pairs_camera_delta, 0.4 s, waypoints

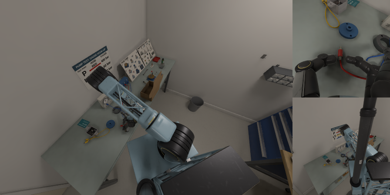R -234 278 994, -75 41 52, -12 -86 50, 23, tips 0 -25 157, 30 123 158, 0 22 159, -30 123 158. Base. Camera 988, 0 -60 -80

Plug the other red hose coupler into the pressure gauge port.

position x=-2 y=+11 z=+14 rotation rx=+0.1 ry=+0.1 rz=+0.0 grip=+2 thumb thumb_x=+0 thumb_y=-1 thumb_z=+1 index index_x=+0 index_y=+2 index_z=-1 middle middle_x=+0 middle_y=+1 middle_z=+1 ring ring_x=+0 ring_y=+2 ring_z=-1 | base forward=+0 left=+0 turn_left=+0.0
